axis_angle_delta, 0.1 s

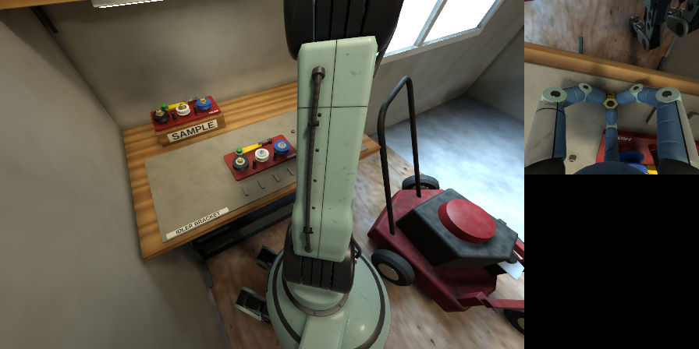R 57 -341 5, -1 0 -100, 81 59 -1, 17, tips 0 -17 131, 14 8 130, -14 8 130. Base. Camera 10 144 574, 27 -54 -80, -90 -44 0

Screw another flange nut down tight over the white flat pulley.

position: 0.0 0.0 0.4; rotation: 0.87 -0.37 -0.34 0.1; gripper: 0.2; thumb: 0.0 0.4 -0.2; index: -0.5 -0.2 -0.3; middle: 0.5 -0.2 -0.3
base: 0.0 0.0 0.0
